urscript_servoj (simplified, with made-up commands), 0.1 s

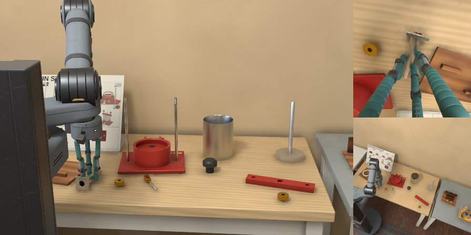R joints 58 -72 49 131 16 1 -50, 408 -66 25, -1 0 -100, -73 68 1, 31. Torso joints 813. Base. Camera -1083 -510 723, 95 10 -31, 10 -100 -1
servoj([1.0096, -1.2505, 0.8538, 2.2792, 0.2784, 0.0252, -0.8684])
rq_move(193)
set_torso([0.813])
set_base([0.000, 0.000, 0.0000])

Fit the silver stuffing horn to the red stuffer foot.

servoj([0.9155, -1.1761, 0.8062, 2.3271, 0.2680, 0.0266, -0.8434])
rq_move(204)
